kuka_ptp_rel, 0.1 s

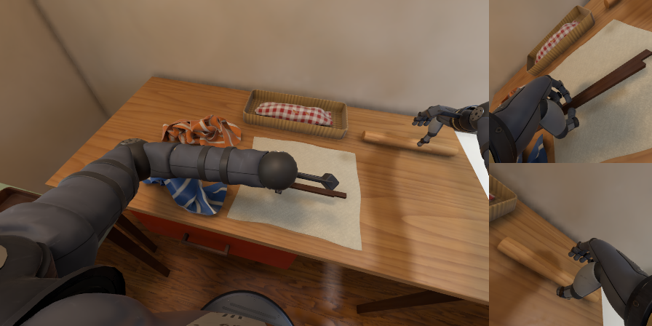R joints 59 35 -35 49 49 -51 -2, 760 -406 924, 16 1 -99, 99 1 16, 69, tips 15 5 125, 21 89 126, 4 89 125, -12 90 122, -27 91 108. L joints 59 21 -80 117 26 -100 84, 461 6 900, 0 0 -100, -100 -1 0, 4, tips 18 -33 106, 19 -59 108, 7 -45 63, -11 -43 56, -22 -42 51. Torso joints 703. Base. Head 15 52. Camera 123 19 1408, 60 16 -79, 26 -97 0

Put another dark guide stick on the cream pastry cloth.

R: PTP_REL {A1 0.02, A2 0.00, A3 -0.02, A4 0.06, A5 -0.04, A6 -0.06, A7 0.06}
R: GRIP(69.7)
L: PTP_REL {A1 -0.25, A2 -2.03, A3 -1.02, A4 -2.36, A5 -0.83, A6 0.69, A7 0.58}
L: GRIP(0.0)
